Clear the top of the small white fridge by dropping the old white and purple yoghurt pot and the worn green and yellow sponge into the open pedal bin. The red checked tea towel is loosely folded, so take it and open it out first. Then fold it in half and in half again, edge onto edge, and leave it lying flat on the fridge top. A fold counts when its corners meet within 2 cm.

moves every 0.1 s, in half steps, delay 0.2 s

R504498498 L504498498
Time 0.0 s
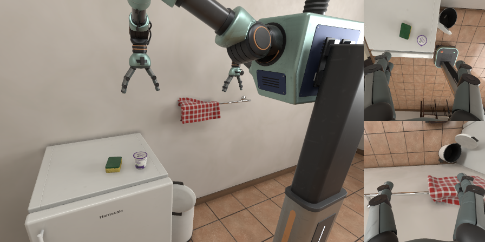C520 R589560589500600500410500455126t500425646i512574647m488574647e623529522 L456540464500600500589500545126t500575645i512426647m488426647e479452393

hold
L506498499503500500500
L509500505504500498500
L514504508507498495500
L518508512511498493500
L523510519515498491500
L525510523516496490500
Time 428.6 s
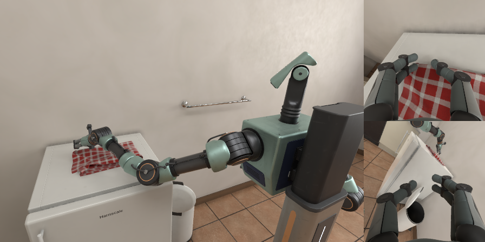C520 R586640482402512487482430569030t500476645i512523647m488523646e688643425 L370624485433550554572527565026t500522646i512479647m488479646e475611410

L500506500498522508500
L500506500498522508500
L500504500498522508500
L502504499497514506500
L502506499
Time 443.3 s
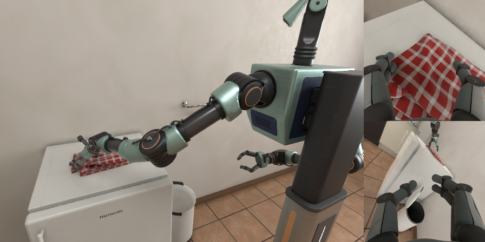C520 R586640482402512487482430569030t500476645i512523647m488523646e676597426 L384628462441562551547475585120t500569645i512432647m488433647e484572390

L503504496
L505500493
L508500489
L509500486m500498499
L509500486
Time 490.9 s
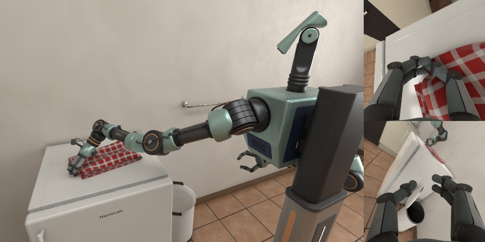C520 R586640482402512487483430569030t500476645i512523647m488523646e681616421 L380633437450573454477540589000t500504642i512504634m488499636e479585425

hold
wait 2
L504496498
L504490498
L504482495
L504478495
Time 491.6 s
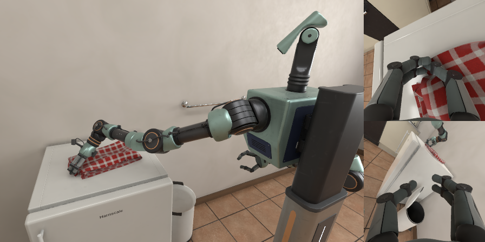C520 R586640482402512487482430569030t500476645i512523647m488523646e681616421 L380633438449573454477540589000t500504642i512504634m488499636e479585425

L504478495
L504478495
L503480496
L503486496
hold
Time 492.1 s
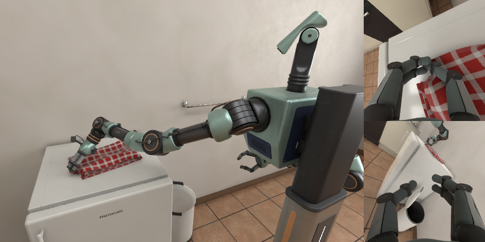C520 R586640482402512487482430569030t500476645i512523647m488523646e681616421 L381629437449573454477540589000t500504642i512504634m488499636e479585423

hold
hold
L497498499496512502500
L495498498492526502500
L494500497492532502500
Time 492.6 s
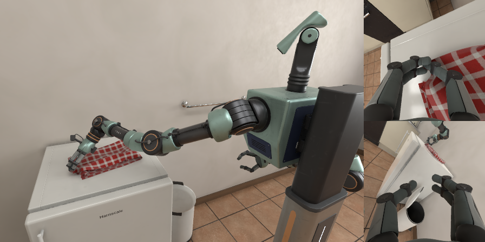C520 R586640482402512487482430569030t500476645i512523647m488523646e681616421 L380627437448572455480541589000t500504642i512504634m488499636e479586422

L493500499493532504500
L493500499491534505500
L495502498490534503500
L495504498492532502500
L496504497493530504500
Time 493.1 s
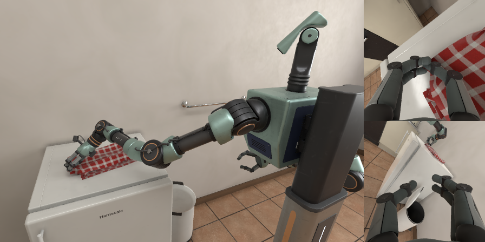C520 R586640482402512487482430569030t500476645i512523647m488523646e681616421 L378628437434568467505548588000t500504642i512504634m488499637e480592409

L499500498495520503500t500478483
hold
hold
L502498499t500478482
hold
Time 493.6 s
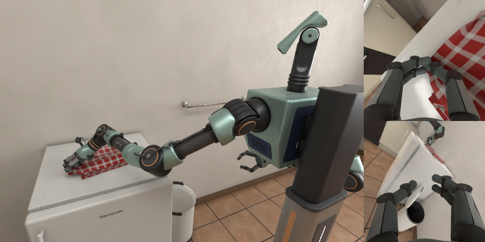C520 R586640482402512487482430569030t500476645i512523647m488523646e681616421 L377629437429565474517551584000t500504642i512504634m488499637e481592402

hold
hold
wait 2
L503502501
L502506504
L500508504506500499500
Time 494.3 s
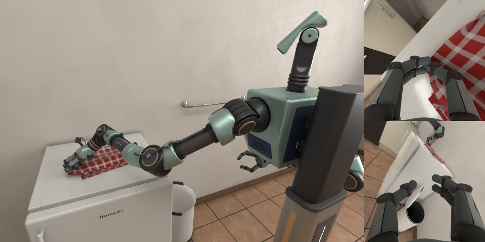C520 R586640482402512487482430569030t500476645i512523647m488523646e681616421 L376630437429566474517551584000t500504642i512504634m488499637e481592403

L500508504512500498500
L501508502518496495500
L501508502521490493500
L500506504523486492500
L501506506523482492500
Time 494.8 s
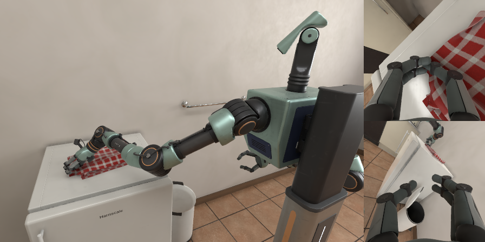C520 R586640482402512487482430569030t500476645i512523647m488523646e681616421 L376633438432570480515541590000t500504642i512504634m488499637e480592403

L502506504522478495500
L502504504520476499500
L501500502515474499500
L503500501512474496500
L503500501505482497500
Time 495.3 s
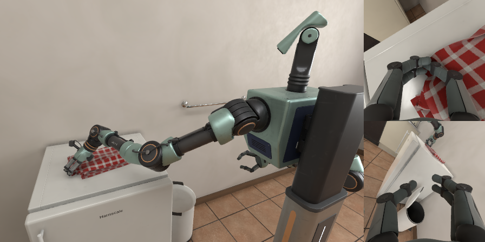C520 R586640482402512487482430569030t500476645i512523647m488523646e681616421 L376634439439577481498522597000t500504641i512504634m488499636e479590408

Lt500478483
Lt500478484
hold
Lt500479485
hold
L502502499498498501500t500480485
L500504500495490503500
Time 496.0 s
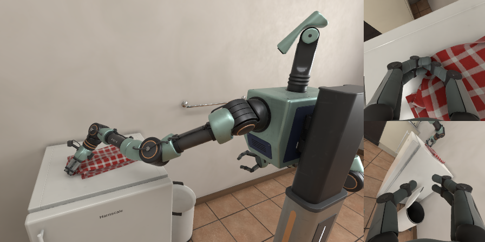C520 R586640482402512487483430569030t500476645i512523647m488523646e681616421 L376635440442578478490520597000t500504642i512504634m488499637e478588412

L501506502492482506500
L502508504492480506500t500479484
L501508502492480506500
L501508502492480506500
L502508504492482506500t500479483
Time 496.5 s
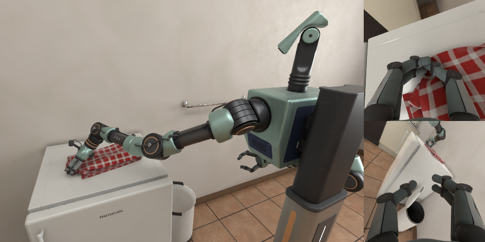C520 R586640482402512487483430569030t500476645i512523647m488523646e681616421 L376635440442574466476524594000t500503642i512504635m488499637e479586421

hold
hold
hold
Lt500497499i500496506m500499505
Lt500503503i500480510m500479509
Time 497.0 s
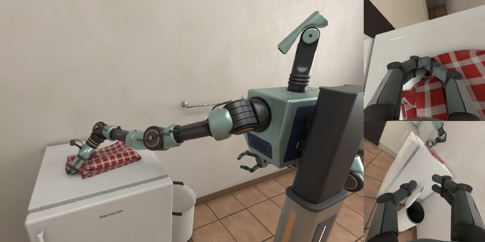C520 R586640482402512487483430569030t500476645i512523647m488523646e681616421 L376634440443571459468527591000t500503641i512504635m488499637e479583428

Lt500503502i500479509
Li500479509m500479508
Li500482506m500478506
Li500489503m500477505
Lm500477503
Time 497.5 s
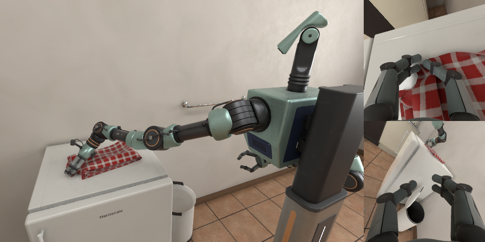C520 R586640482402512487483430569030t500476645i512523647m488523646e681616421 L376635441443571459468527591007t500506644i512482645m488481644e479583428

Lt500503501m500485502
Lt500505503m500503500
Lt500507504m500511499
L503504494499500498500t500509506m500513499
Lt500511506m500508499
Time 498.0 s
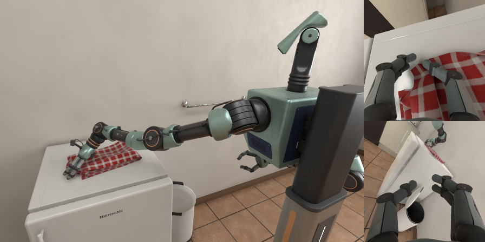C520 R586640482402512487483430569030t500476645i512523647m488523646e681616421 L376635441443571459468526591018t500505643i512476647m488466648e479583428

Lt500512506
hold
L498502496t500511503
L498494496t500510501
L498478496t500508499
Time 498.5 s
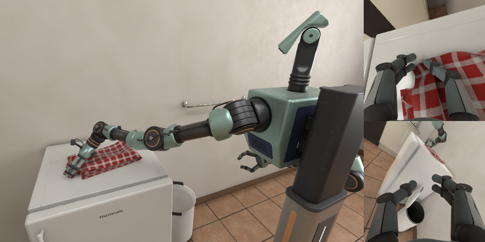C520 R586640482402512487483430569030t500476645i512523647m488523646e681616421 L376634440443571459467527591017t500509647i512476647m488473647e479583428

L503458496t500502496
L512434501t500495497
L521428505t500493499
L522452507t500494501
L520482507501500502500
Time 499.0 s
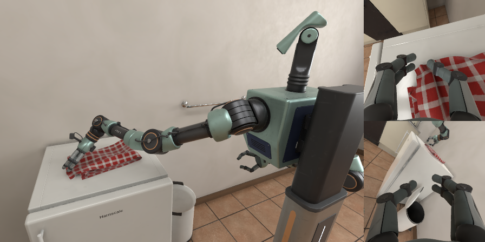C520 R586640482402512487482430569030t500476645i512523647m488523646e681616421 L378623441443572459468527591020t500511644i512476647m488473647e478585423

L530498513504502503500t500498500
L542498518505504502500
L558494523506504503500
L571494530507504505500
L582496535507506505500
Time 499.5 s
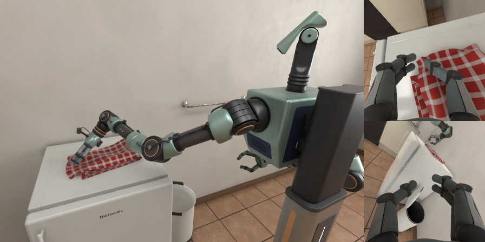C520 R586640482402512487482430569030t500476645i512523647m488523646e681616421 L385621445442572462469524592016t500508645i512476647m488473647e480589418

L589496539509508504500
L595496542510508506500
L598496543510506506500
L599498545510506506500
L602498545510508506500
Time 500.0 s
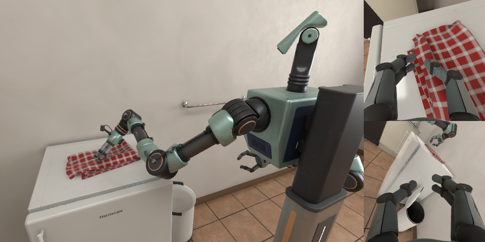C520 R586640482402512487482430569030t500476645i512523647m488523646e681616421 L410620456435571472475514596016t500508645i512476647m488473647e487601407

L596496544510508506500
L592496541510506506500
L582496535509506504500
L576498532508506502500
L563496528506504503500
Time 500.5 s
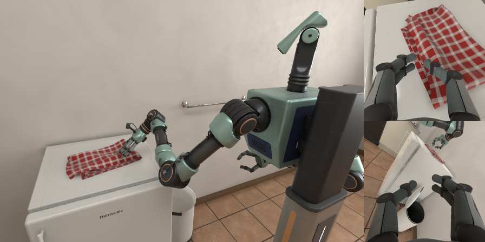C520 R586640482402512487482430569030t500476645i512523647m488523646e681616421 L434620468430569483481504598016t500508645i512476647m488473647e500613410

L551498523505502504500
L535498515504502503500
L523498508
hold
hold
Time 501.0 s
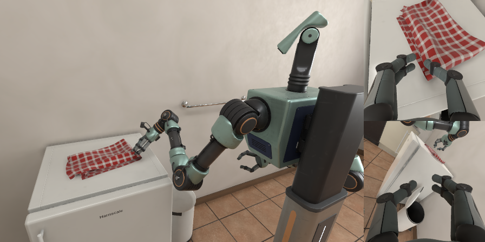C520 R586640482402512487483430569030t500476645i512523647m488523646e681616421 L446619473428568488483500599016t500508645i512476647m488473647e510619415

L502498499
hold
Lt500512501i500490500m500509500
Lt500519501i500482500m500513500
Lt500523503i500482500m500513500
Lt500525502m500509500
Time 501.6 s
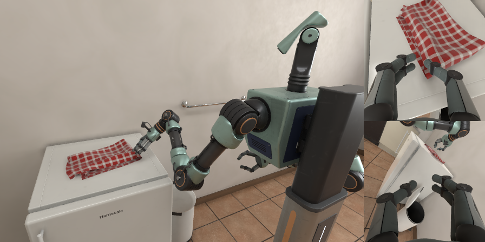C520 R586640482402512487483430569030t500476645i512523647m488523646e681616421 L446619473428568488483500599022t500513645i512472647m488477647e511619416

Lt500525500
Lt500519498
hold
Lt500505499i500499500
hold
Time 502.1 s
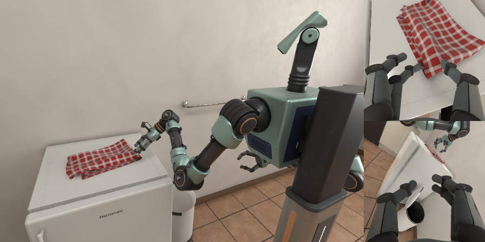C520 R586640482402512487482430569030t500476645i512523647m488523646e681616421 L446619473428568488483500599058t500547646i512457647m488488647e511619416

hold
hold
hold
L501500497
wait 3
L509512495509508504500
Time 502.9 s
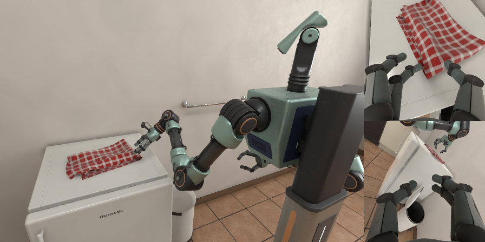C520 R586640482402512487482430569030t500476645i512523647m488523646e681616421 L446620473428568488483500599061t500550646i512456647m488488647e511619415

L516526491518516508500
L521532489521518509500
L519530490519518510500
L512526496512512505500
L504522503
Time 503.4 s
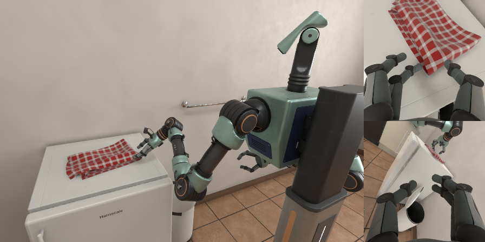C520 R586640481402512487483430569030t500476645i512523647m488523646e681616421 L449626472423564506496486599061t500550646i512456647m488488647e513621399

L500520504
L500518504
L500510504
L497504504
L497502504
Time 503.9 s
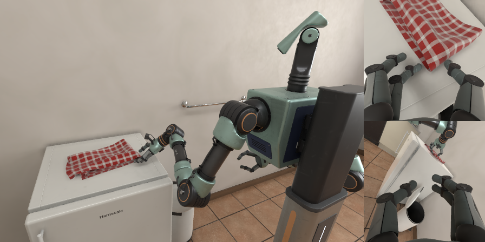C520 R586640482402512487482430569030t500476645i512523647m488523646e681616421 L449631473423563508497484599061t500550646i512456647m488488647e515622397

L497502504
hold
hold
L502498499
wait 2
L501496502
L499494503
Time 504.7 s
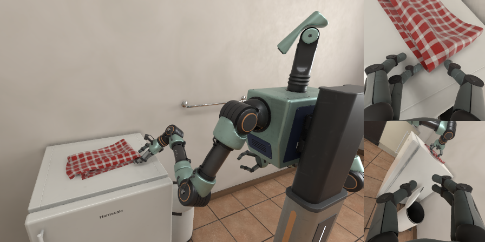C520 R586640482402512487483430569030t500476645i512523647m488523646e681616421 L448632474423563508497484599061t500550646i512456647m488488647e516622398

L499494503
L497494504
L497496506
L495498507
L494498510
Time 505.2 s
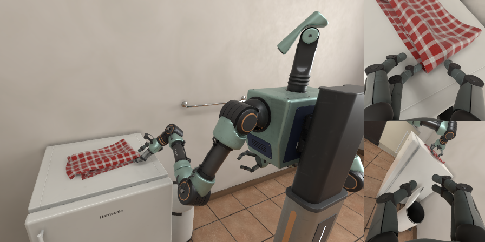C520 R586640482402512487483430569030t500476645i512523647m488523646e681616421 L448631475423563508497484599061t500550646i512456647m488488647e515622400

L494498510
L494498510
L495498507
L497496504
hold
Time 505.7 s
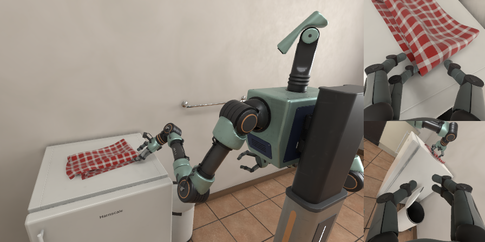C520 R586640482402512487483430569030t500476645i512523647m488523646e681616421 L446631478423564508497484599061t500550646i512456647m488488647e515622403

hold
L502498499
hold
L500492500
L499484498
L499482498
L499482498
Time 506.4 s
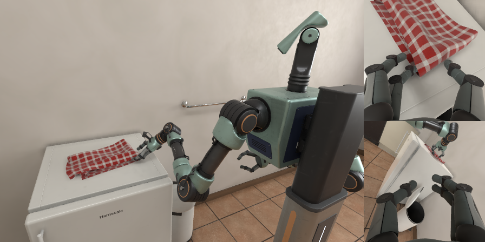C520 R586640482402512487483430569030t500476645i512523647m488523646e681616421 L445630478423563508497484599061t500550646i512456647m488488647e514622403

hold
hold
hold
Lt500479500i500519500m500511495
Lt500478502i500517501
Lt500467495i500519499
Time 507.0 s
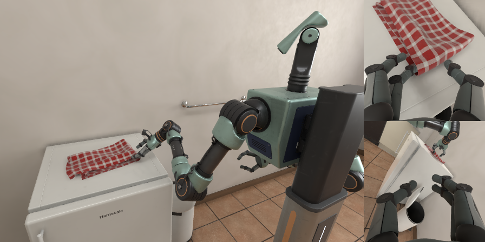C520 R586640482402512487482430569030t500476645i512523647m488523646e681616421 L445628478423563508497484599060t500550646i512456647m488488647e513621404

Lt500468490i500518497
Lt500469488i500518497
Lt500475489i500517497
Lt500479490i500516497
Lt500481490i500512497
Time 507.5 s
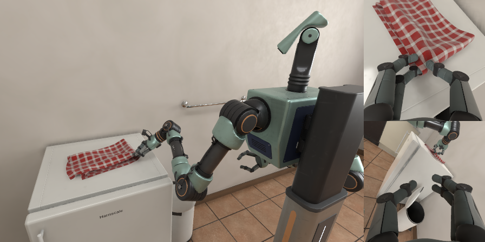C520 R586640482402512487482430569030t500476645i512523647m488523646e681616421 L445628478423563508497484599000t500507639i512485645m488496643e513621404

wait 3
Lt500490493
hold
hold
L506498503
L511500508
